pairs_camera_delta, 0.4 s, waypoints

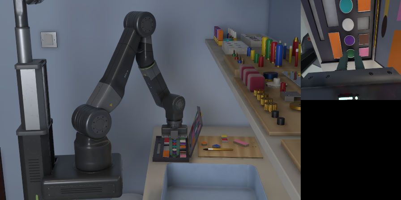R 107 230 1866, 2 97 25, 100 0 -7, 17. Base. Camera 731, -2 -97 -25

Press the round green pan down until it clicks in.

position x=-1 y=+12 z=+2 | base forward=+0 left=+0 turn_left=+0.0
